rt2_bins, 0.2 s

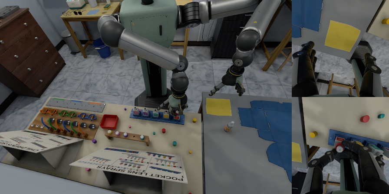R 497 118 857, 0 0 -100, 9 -100 0, 11, tips 0 -16 144, 23 12 146, 0 13 147, -23 99 132. L 419 393 890, -1 0 -100, 4 -100 0, 126, tips 0 76 145, 23 -74 147, 0 -74 147, -23 -74 147. Base. Camera 916 24 1557, -60 -9 -79, 1 99 -12

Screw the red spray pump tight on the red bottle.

0 128 131 128 128 128 37 255 128 128 128 128 127 127 128 128 128 128 126 130 128 128 128 128 128 128 0 128 128 128 128 128 128 128 128 128 128 128 128 128 128 128
